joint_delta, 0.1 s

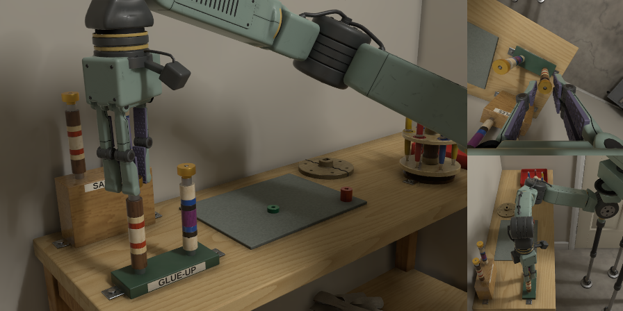R joints 22 107 -72 84 107 -108 67, 714 208 156, 0 0 -100, -2 100 0, 30. Torso joints 602. Camera 314 702 374, 44 -85 -30, -89 -45 -2

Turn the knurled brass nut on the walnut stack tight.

R503508490502507509216500
